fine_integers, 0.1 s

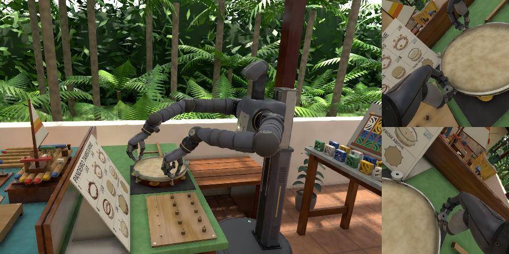R 706 30 71, 0 0 -100, 98 22 0, 16, tips 14 30 124, 24 62 125, 6 62 124, -10 41 57, -22 41 51. L 536 243 72, -1 0 -100, -98 19 1, 17, tips 16 -30 124, 24 -61 125, 7 -62 125, -10 -42 57, -22 -41 52. Base. Camera 652 1300 581, -17 -95 -26, -99 17 4
70596,2973,7090,19606,24525,3,1649,1441,3033,12374,2437,6205,12504,633,6160,12413,-976,4116,5673,-2185,4136,5146,53632,24296,7163,20028,-24157,-114,1652,1609,-3012,12383,2366,-6123,12513,654,-6204,12465,-962,-4155,5683,-2163,-4091,5155,0,0,0

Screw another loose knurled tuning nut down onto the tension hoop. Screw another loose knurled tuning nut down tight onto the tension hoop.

70633,3040,7076,23359,21035,-53,180,1729,4542,11942,2293,5437,12274,612,5687,12252,-982,4168,5628,-2182,4227,5064,53696,24374,7153,15689,-27129,-21,196,1619,-4502,11936,2250,-5400,12304,625,-5578,12191,-1015,-4232,5618,-2151,-4154,5089,-2,0,-2
